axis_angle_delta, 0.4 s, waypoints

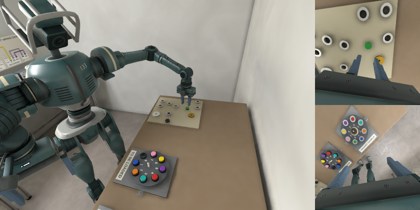R 476 -271 1165, 0 0 -100, -18 -98 0, 110. L 383 519 938, 0 -1 -100, 100 7 0, 36. Base. Camera 866 -233 1542, -58 59 -56, 75 66 -9

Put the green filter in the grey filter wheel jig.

right position: 0.0 0.0 0.0
left position: -0.6 2.8 -3.0; rotation: 0.10 0.08 0.99 2.2
base: 0.0 0.0 0.0
